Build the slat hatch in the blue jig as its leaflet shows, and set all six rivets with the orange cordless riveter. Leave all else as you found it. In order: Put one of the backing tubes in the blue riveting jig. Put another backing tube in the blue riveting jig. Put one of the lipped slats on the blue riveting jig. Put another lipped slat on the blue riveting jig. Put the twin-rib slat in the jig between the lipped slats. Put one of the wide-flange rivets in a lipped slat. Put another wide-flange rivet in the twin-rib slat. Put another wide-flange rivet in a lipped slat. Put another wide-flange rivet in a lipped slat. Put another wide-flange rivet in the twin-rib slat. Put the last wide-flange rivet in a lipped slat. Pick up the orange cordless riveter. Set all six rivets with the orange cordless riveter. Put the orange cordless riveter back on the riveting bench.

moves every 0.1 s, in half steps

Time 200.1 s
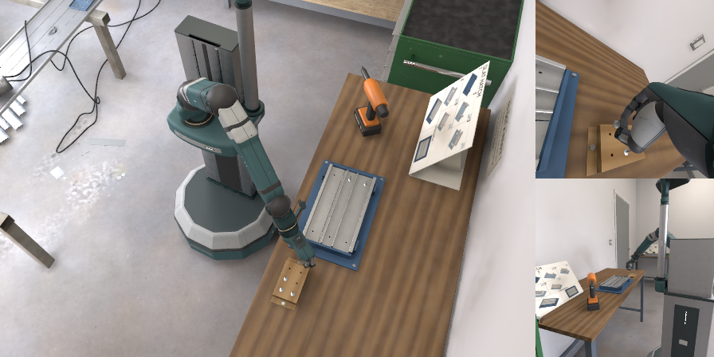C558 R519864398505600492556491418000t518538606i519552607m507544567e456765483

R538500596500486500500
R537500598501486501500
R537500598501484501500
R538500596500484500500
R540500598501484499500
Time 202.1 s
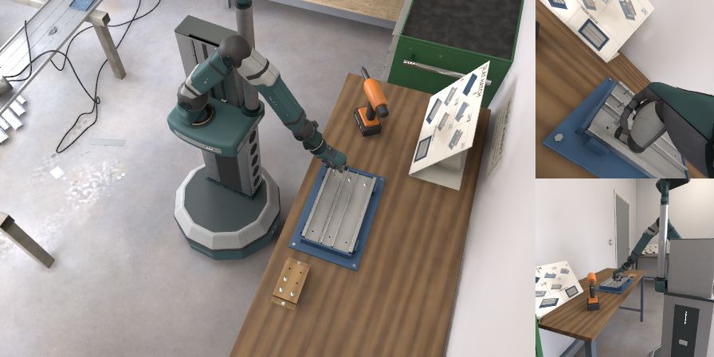C558 R550867486508600497591492460000t518538606i520551607m507544567e466750518

R500504503
hold
hold
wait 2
R500508497499500499500
R501516496
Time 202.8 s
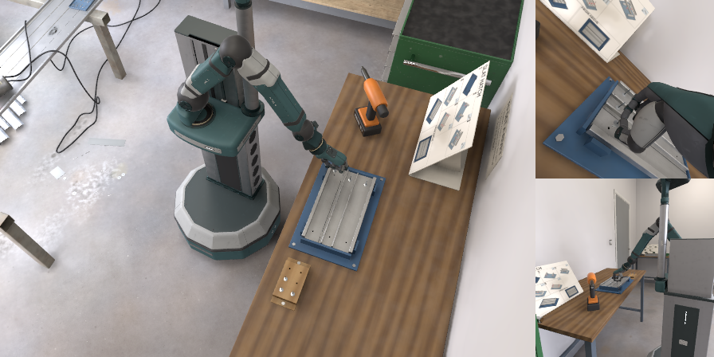C558 R550868486508600497591491461000t518538606i520551607m507544567e466750518

R501516499
R500510500
R500506500
R500506500
R500506500
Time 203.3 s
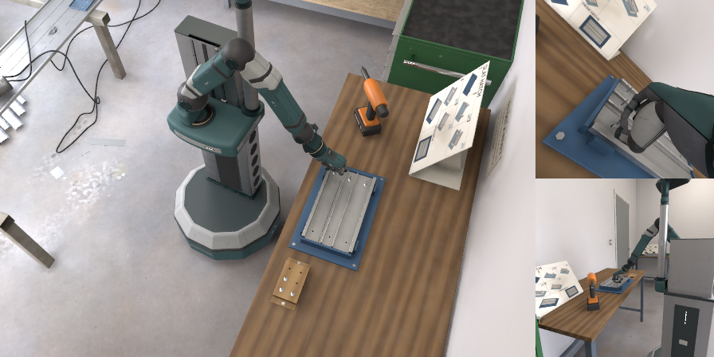C558 R550871486508600496591491461000t518538606i520551607m507544567e468752517

R500504500
hold
hold
hold
R500504500
